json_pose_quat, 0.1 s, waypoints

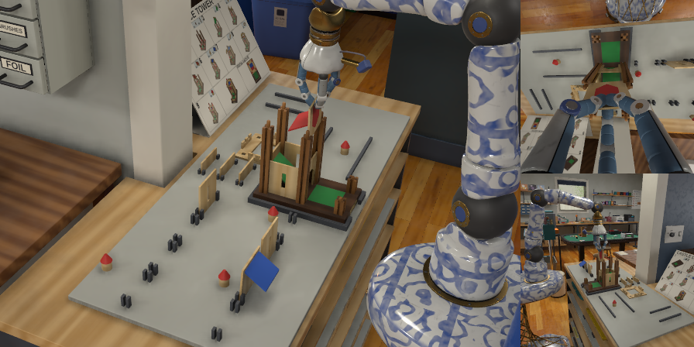R 444 -161 275, 4 -10 -99, 53 84 -6, 0, tips 0 -8 146, 6 1 145, -8 5 147. Base. Camera 36 1105 991, 32 -76 -57, -91 -41 4
{"arm": {"position": [0.444, -0.161, 0.275], "rotation": [0.035, 0.276, 0.959, -0.043], "gripper": 0.000, "thumb": [0.000, -0.008, 0.146], "index": [0.006, 0.001, 0.145], "middle": [-0.008, 0.005, 0.147]}, "base": [0.000, 0.000, 0.000]}

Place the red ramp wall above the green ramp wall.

{"arm": {"position": [0.444, -0.169, 0.241], "rotation": [0.027, 0.278, 0.960, -0.010], "gripper": 0.010, "thumb": [0.000, 0.007, 0.137], "index": [-0.013, -0.008, 0.132], "middle": [0.014, -0.008, 0.131]}, "base": [0.000, 0.001, 0.000]}
